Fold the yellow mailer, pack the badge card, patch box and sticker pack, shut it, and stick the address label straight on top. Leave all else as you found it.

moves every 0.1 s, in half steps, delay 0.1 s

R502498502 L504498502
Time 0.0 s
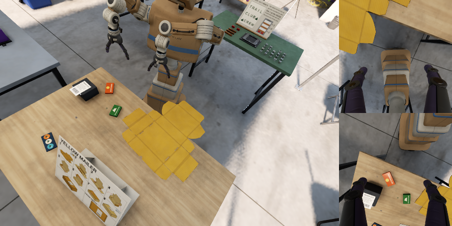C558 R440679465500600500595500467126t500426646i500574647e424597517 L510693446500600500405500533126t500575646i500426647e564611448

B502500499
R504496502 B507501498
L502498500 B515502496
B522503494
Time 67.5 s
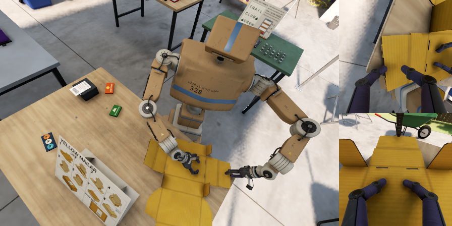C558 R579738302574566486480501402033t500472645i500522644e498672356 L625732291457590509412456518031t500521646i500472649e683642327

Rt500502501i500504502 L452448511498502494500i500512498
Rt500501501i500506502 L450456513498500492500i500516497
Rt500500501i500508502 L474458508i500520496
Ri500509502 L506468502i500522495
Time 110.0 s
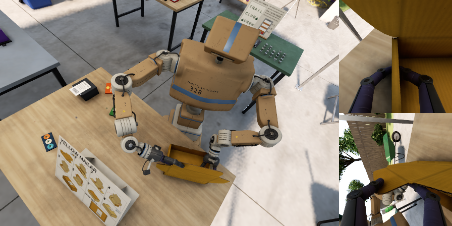C558 R534677289589538475467592521051t500465646i500533647e466643368 L589737287485571431402498520004t500510644i500489644e644657321

R504506516448500509500i500501500
R504510516444500511500i500502500
R504514516444500511500t500502500
R504520516444498511500
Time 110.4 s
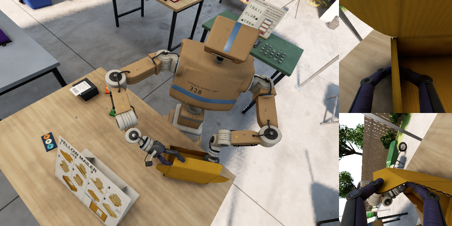C558 R535678292587532462460591486050t500465646i500531646e458646375 L588737287485571431402498520004t500510644i500489644e644657321

R504524516446498511500i500505500
R504536514450498511500i500507500
R504548512456498510500t500503500i500508500
R502558506472500504500i500510501
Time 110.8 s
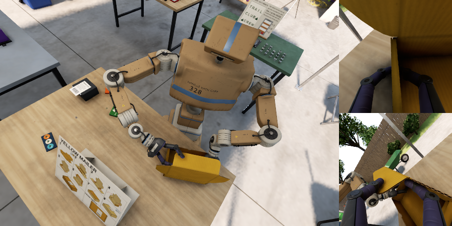C558 R535682295585523452454576455047t500465646i500528646e454652381 L588737287485571431402498519004t500510644i500489644e644657321

R500558502492504498500i500510501
R474522506502502498500i500510501
R440476511502496502500
R412452515508494502500t500503499
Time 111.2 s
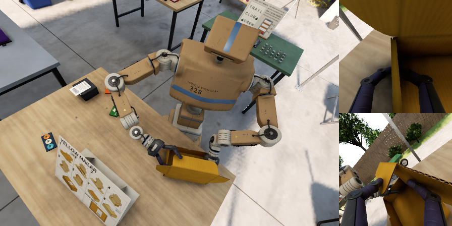C558 R534691296584518448453571447055t500464647i500536647e454658383 L588737287485571431402498519004t500510644i500489644e644657321

R404454515520496500500t500507499i500490499
R434468511520498498500t500508498i500484498
R474484506t500507498i500483497
Rt500496501i500502501
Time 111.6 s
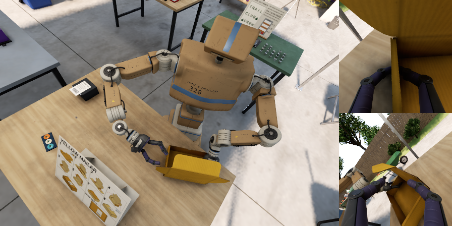C558 R516683299585522452454575453045t500470645i500532646e449651390 L588737287485571431402498519004t500510644i500489644e644657321

hold
R502496502500500500500i500509502
Rt500497500
Rt500497500i500503500 Lt500494498i500512495
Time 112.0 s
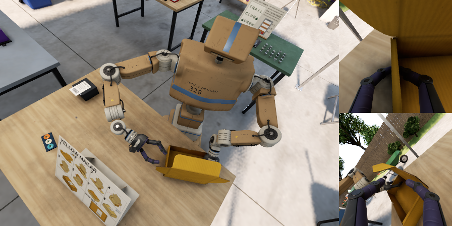C558 R516683299585523453454576454048t500467646i500532647e449651390 L588737287485571431402498519004t500510644i500489644e644657321

R506498512t500486500i500514500 L504508502t500497499i500505498
R508498526t500487500 L504506502t500501500i500499500
R510498536 L504504502t500503500i500497500
R510498538 Lt500505500i500496500
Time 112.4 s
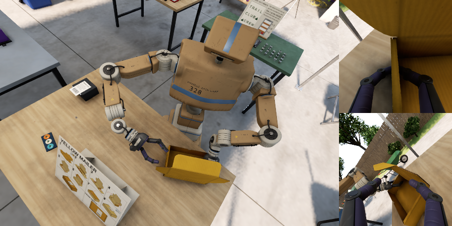C558 R516683301585523453454576454069t500456646i500542647e448650392 L588737287485571431402498520006t500511644i500488645e644657321

R510498536 L504502502t500517501i500485501
R510498536 L504500502t500529501i500471501
R510498538 Lt500530502i500470502
R508496536 L506496502t500520501
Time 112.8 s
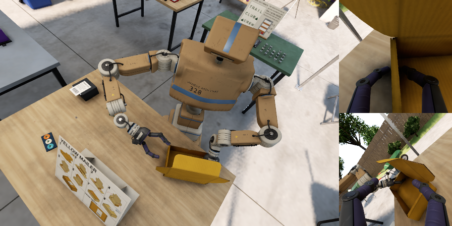C558 R518683308585523452454576454077t500453646i500546647e446650398 L588736287485571431402498520034t500527645i500476646e644657321

R508496526 L510464522494498502500e488488500
L512420546492500502500e460444500
L513394566496500504500e432386505
R500498504 L521394574506498502500e436348519
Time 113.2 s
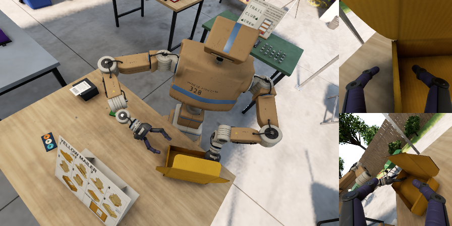C558 R519683313585523452454576454077t500453646i500546647e444650402 L589729292483569429402496521075t500546646i500454647e642652321

R504510514512504514500 L533420562514496498500e466362526
R510522528526512534500 L542448546520496492500e510394520
R514530538532516546500 L540468536524498490500e534424514
R512534542533516550500 L536474532528500488500e548436513
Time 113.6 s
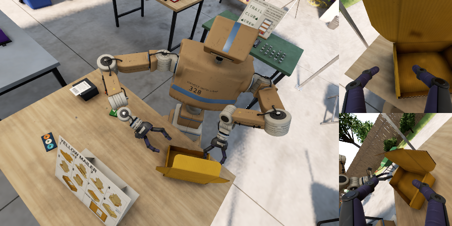C558 R519685316580535452445574462077t500453646i500546647e444647403 L594713305482574435402494520076t500546646i500454647e635626325

R510536542535516550500 L530480528528500488500e548454511
R510534540533518548500 L524484524528500490500
R510534540531520548500 L522490522528500490500
R512534540531520550500 L522494518528502492500
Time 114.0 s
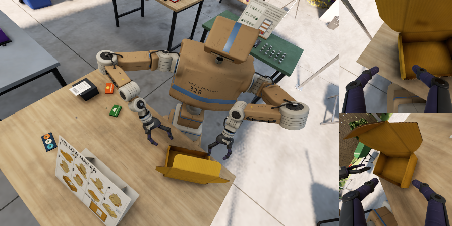C558 R520694324556570456419557486077t500453646i500547647e446638398 L599709311487586450402497520076t500546646i500454647e644616327

R514536540531520550500e577428393 L524496518528502492500
R514536538531520550500 L528496520528500492500
R514534538529522550500 L532494524526500492500
R514534538527522550500e637438401 L536492528524502492500
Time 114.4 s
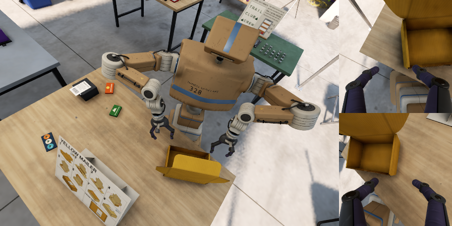C558 R521703332522592468404526508077t500453646i500547647e459625379 L604709315492594468402499520076t500546646i500454647e653615327

R510524528518516536500e609454435 L530492522518502496500
Re554476475
hold
R498498504502500500500
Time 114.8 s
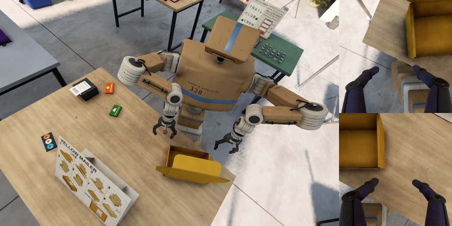C558 R522708338496598479402500521077t500453646i500547647e479616365 L610708319494598480402499521076t500546646i500454647e660614327

hold
R502498502
hold
hold
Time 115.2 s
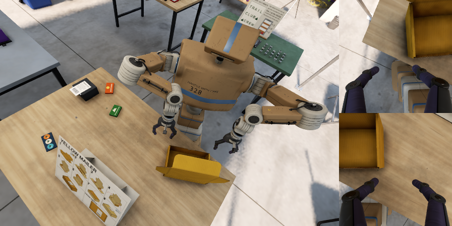C558 R522708338495598480402500521077t500453646i500547647e479615365 L610708319495598480402499521076t500546646i500454647e659614327

hold
R500500504
hold
R500498504
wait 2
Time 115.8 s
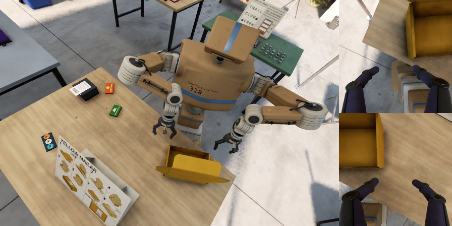C558 R522708338496598480402500521077t500453646i500547647e479616365 L610708319495598480402499521076t500546646i500454647e659614327

B500499499
B498495495
B495488489
B492480482
B489473475
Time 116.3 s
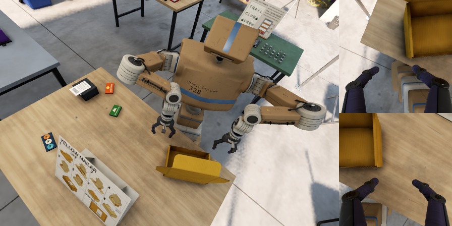C558 R519708340495598480403500522077t500453646i500547647e476616368 L607708320494598480403499522076t500546646i500454647e656614328

B486466468
B483459462
B480453457
B478450453
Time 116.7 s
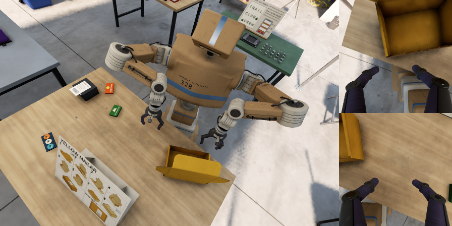C558 R500708355493598480405500531077t500453646i500547647e461616387 L586708327493598481405499531076t500546646i500454647e636614330

B476445449
B474442446
B474441445
B472438442
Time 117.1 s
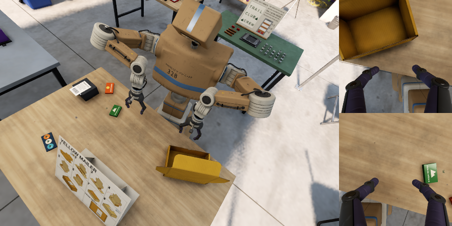C558 R473708382491598481410500544077t500453646i500547647e439616419 L554708342490598482410499544076t500546646i500454647e605614338

B473439443
B473440444
B473440444
B475443447
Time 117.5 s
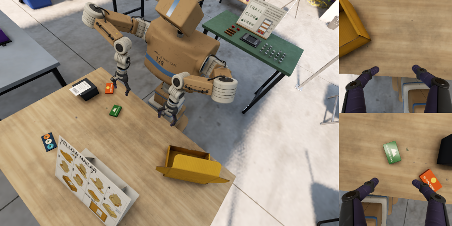C558 R448708418488598483419500558077t500453646i500547647e420616460 L521708365487598484419499558076t500546646i500454647e570614353

B477446450
B480453456
B481457460
B484463466
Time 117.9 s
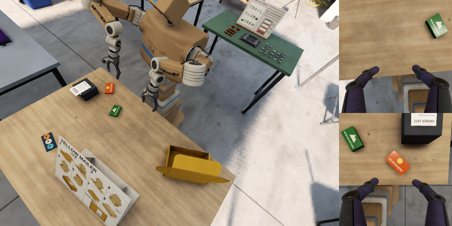C558 R430708453486598485428500570077t500453646i500547647e409616498 L494708390485598485428500570076t500546646i500454647e541614370

B487469471
B490476478
B494484485
B497492493
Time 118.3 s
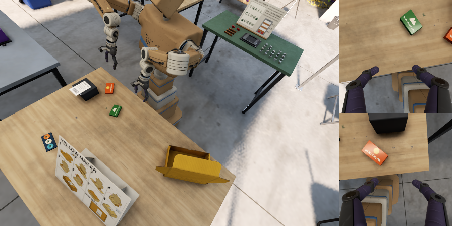C558 R422708475484598486434500575077t500453646i500547647e405616521 L481708407484598487434500575076t500546646i500454647e526614383

hold
hold
hold
hold
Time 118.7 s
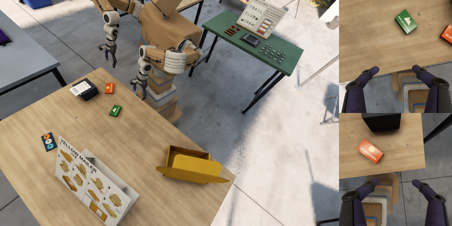C558 R421708477484598487435500576077t500453646i500547647e404616524 L480708408484598487435499576076t500546646i500454647e524614385

L454504480500476500500t500507500i500493500
L404512457500454498500t500511500i500489500
L379518445500442498500
L381518445500442500500t500505500
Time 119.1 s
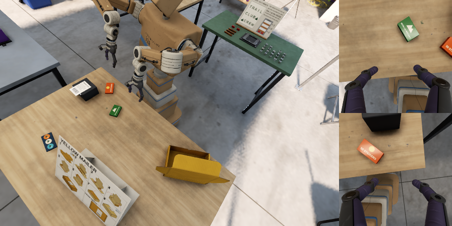C558 R421708477484598487435500576077t500453646i500547647e404616525 L470710404487598485424500565086t500552646i500449647e518617387

L391516449498444502500
L400514453496448502500e417540581
L426508465496462504500
L462500484496482504500
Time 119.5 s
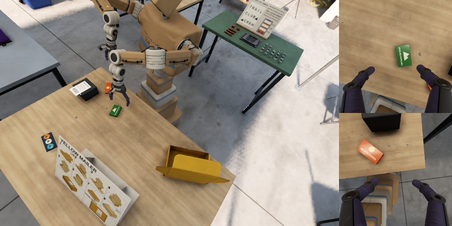C558 R421708477484598487435500576077t500453646i500547647e404616524 L448714393496598482405502531097t500557646i500444647e501625400

hold
hold
hold
hold
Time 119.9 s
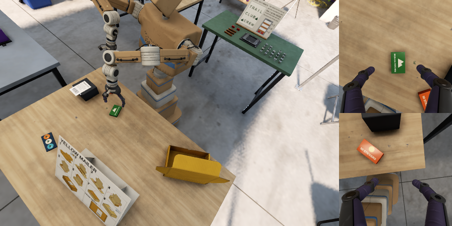C558 R421708477484598487435500576077t500453646i500547647e404616524 L443714391496598480403501523097t500557646i500444647e497627405

hold
hold
L504496502
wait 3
L498536504500502502500t500494500i500504500
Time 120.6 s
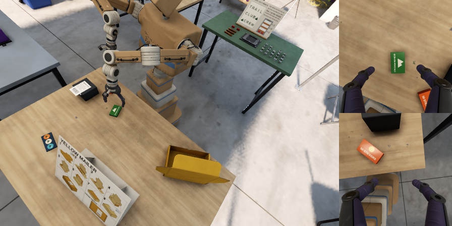C558 R421708477484598487435500576077t500453646i500547647e404616525 L443714391496598480403500523097t500557646i500444647e497627405

L494574508
L494588508500502500500
L498584504i500504500
L502568502i500504500
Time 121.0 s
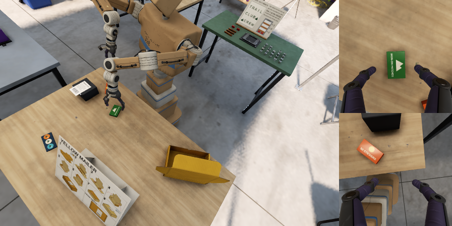C558 R421708477484598487435500576077t500453646i500547647e404616525 L441728392496598480403501524088t500551646i500447647e495636406

L504552502t500504500i500504500e494550506
L504528500i500504500
Li500504500
Li500504500
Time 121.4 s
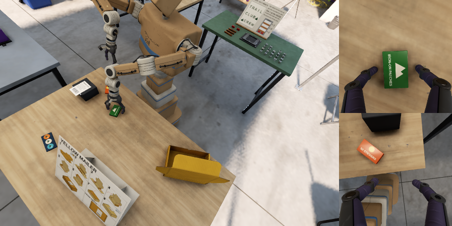C558 R421708477484598487435500576077t500453646i500547647e404616524 L441738392495598480403500524087t500554646i500451647e493645408

Li500505500
Li500505500
Li500505500
Li500505500
Li500505500
Li500505500
Li500505500
Li500505500
Li500505500
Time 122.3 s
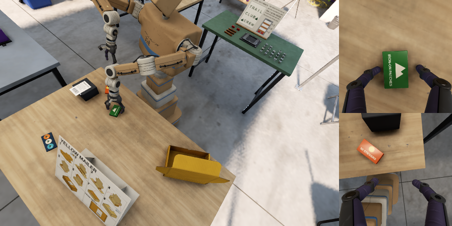C558 R421708477484598487435500576077t500453646i500547647e404616524 L441738392495598480403500524079t500555646i500459646e493645407

L504492502i500505500
L504484502i500505500
L504472500i500505500
L504462500i500505500
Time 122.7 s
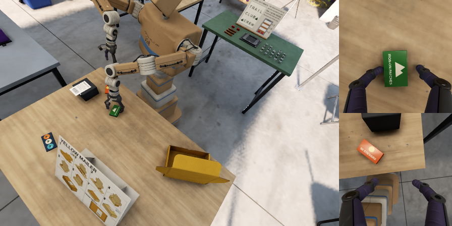C558 R421708477484598487435500576077t500453646i500547647e404616524 L441736393495598480403500524074t500555646i500464647e493644407

L502446500i500505500
L504438500i500505500
L504456500i500505500
L504482502i500505500
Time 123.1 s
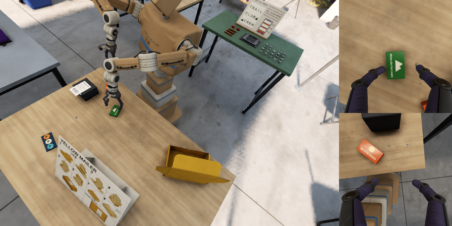C558 R421708477484598487435500576077t500453646i500547647e404616524 L441726392495598480403500525069t500555646i500470647e495637406

Li500505500
Li500505500
Li500505500
Li500505500
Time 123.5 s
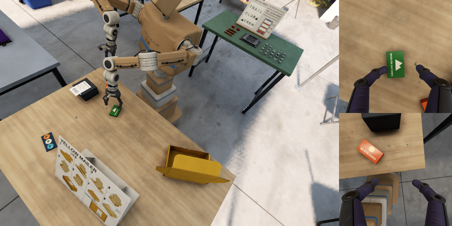C558 R421708477484598487435500576077t500453646i500547647e404616524 L441725392495598480403500524063t500555646i500475647e495636406

Li500505500
L504496500i500505500
Li500505500
Li500505500
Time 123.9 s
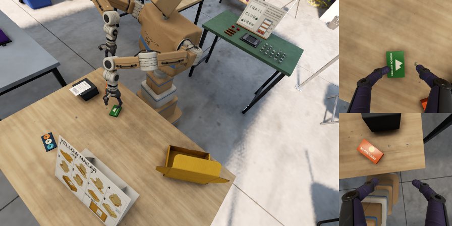C558 R421708477484598487435500576077t500453646i500547647e404616524 L441725392495598480403500524058t500555646i500481647e495636406

Li500505500
Li500505500
Lt500487500i500478500
Lt500492500i500468500
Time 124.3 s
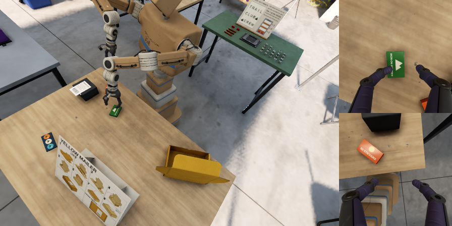C558 R421708477484598487435500576077t500453646i500547647e404616524 L441725392495598480403500524052t500555646i500486647e495636406

hold
hold
hold
hold
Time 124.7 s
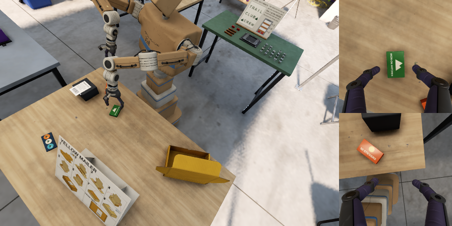C558 R421708477484598487435500576077t500453646i500547647e404616524 L441725392495598480403500524075t500547646i500455647e495636406

L504496500
L504488500
L504484500
hold
hold
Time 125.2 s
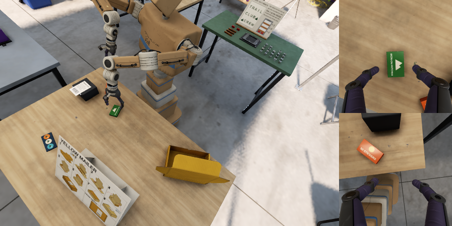C558 R421708477484598487435500576077t500453646i500547647e404616524 L441723392495598480403500525076t500547646i500454647e495635406

hold
hold
L504532502
L504568502
L504574500
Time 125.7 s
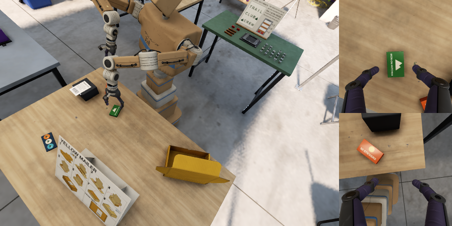C558 R421708477484598487435500576077t500453646i500547647e404616524 L441725392495598480403500524076t500547646i500454647e495636406

L504556500
L504528502
hold
L504498500
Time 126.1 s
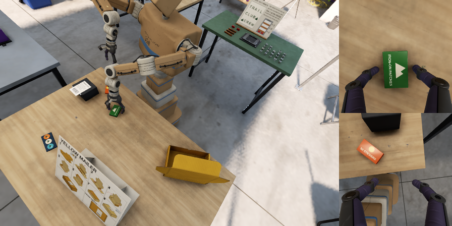C558 R421708477484598487435500576077t500453646i500547647e404616524 L441738392495598480403500524076t500547646i500454647e493645407

L504498500
Lt500495500i500505500
hold
Lt500495500
